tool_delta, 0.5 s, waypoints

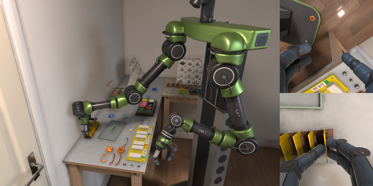R -365 851 1191, 0 100 0, -18 0 -98, 0, tips 0 -10 146, 12 7 147, -12 7 147. L 116 796 862, 0 100 0, -83 0 -56, 52, tips 0 35 145, 12 -34 147, -12 -34 147. Base. Camera 893, 0 42 91, 100 1 0

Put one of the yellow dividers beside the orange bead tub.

R511479453471502500501t500512493i500491495m500490495 L500500500500500500501t500500500i500500500m500500500 B500500500
